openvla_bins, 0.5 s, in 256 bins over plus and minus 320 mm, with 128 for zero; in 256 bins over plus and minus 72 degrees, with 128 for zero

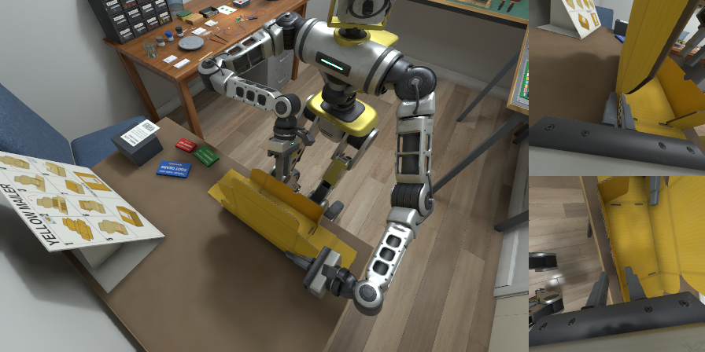R 56 -5 735, -2 89 45, -55 36 -75, 30. L 75 213 651, -75 -28 60, 60 -66 44, 3. Base. Camera 691, 1 -56 -83

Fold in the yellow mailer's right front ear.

117 119 133 135 140 118 40 128 128 128 128 128 128 0 128 128 128
